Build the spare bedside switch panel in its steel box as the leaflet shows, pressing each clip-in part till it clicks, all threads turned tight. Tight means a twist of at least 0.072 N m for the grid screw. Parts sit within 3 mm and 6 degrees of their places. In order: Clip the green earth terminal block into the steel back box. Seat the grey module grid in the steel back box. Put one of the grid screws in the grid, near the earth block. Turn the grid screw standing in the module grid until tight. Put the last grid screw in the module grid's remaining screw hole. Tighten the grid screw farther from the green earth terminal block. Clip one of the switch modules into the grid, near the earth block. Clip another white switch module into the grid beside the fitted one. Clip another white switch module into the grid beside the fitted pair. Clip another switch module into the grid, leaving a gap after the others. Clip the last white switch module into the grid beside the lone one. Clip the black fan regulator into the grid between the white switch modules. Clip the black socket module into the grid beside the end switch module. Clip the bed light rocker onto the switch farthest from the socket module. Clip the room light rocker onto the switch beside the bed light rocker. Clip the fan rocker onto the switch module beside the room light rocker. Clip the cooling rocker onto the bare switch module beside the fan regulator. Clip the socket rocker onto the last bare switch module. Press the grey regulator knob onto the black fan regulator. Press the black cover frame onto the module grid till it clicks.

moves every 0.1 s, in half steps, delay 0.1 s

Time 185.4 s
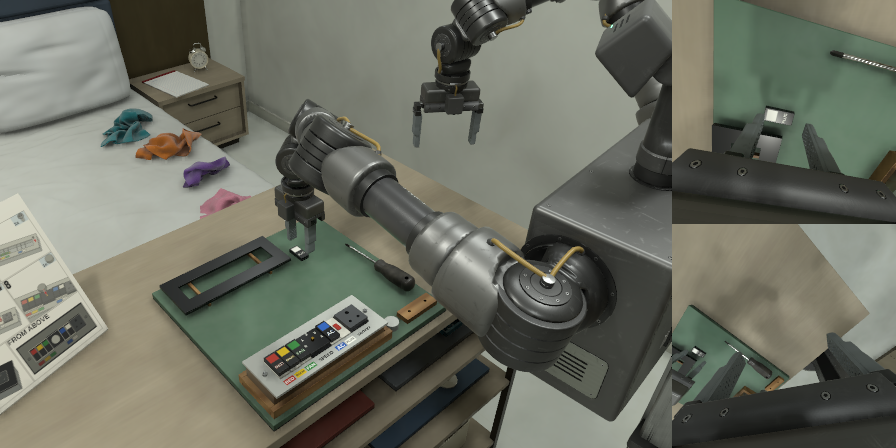C536 R556653534500600500599500512110e617562534 L480700507500600499566499425052e496613450

hold
hold
L497514503
L493530506
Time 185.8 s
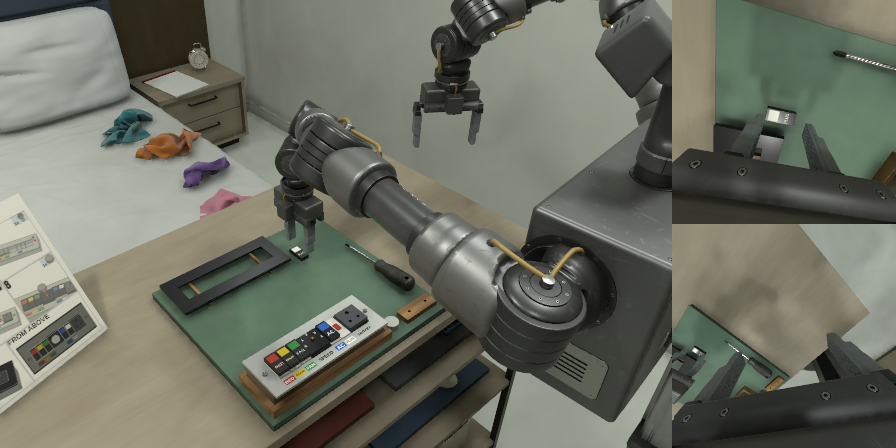C536 R556653534500600500599500512110e617562534 L479701508500600500566500425052e497613450

L495538503
L498530501
L500518500
hold
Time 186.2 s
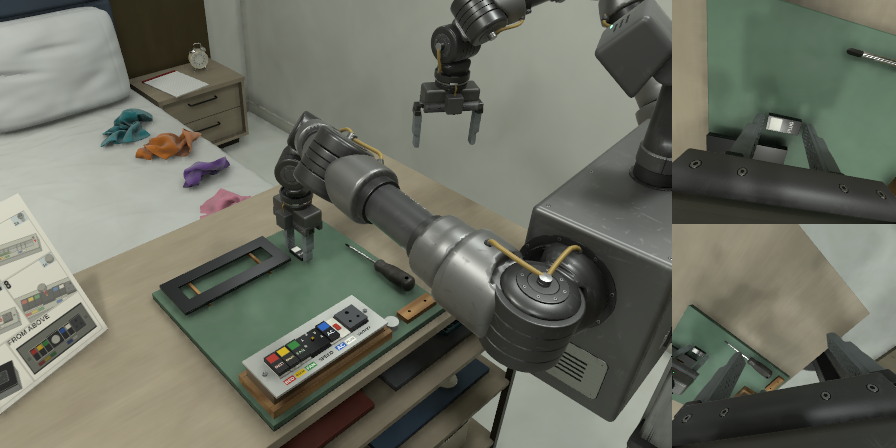C536 R556653534500600500599500512110e617562534 L478707508500600500566500425052e498618452

L500500500
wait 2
L500500500500502500460
L500500500500502500460
L500500500500500500460
